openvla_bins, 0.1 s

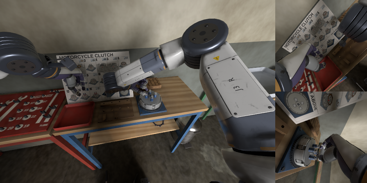R 48 -1 551, 76 52 39, 12 -71 70, 10, tips 15 29 124, 15 65 125, 6 43 74, -10 40 66, -21 39 60. L -252 -4 426, 0 76 66, -9 65 -75, 11, tips 15 -28 124, 15 -66 126, 7 -43 74, -10 -40 66, -22 -39 59. Base. Camera 1308, 0 -76 -65

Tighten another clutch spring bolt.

128 127 127 128 111 113 25 128 128 128 128 128 128 128 128 128 128 128 128 128 128 128 128 128 128 128 128 128 31 128 128 128 128 128 128 128 128 128 128 128 128 128 128 128 128 128 128
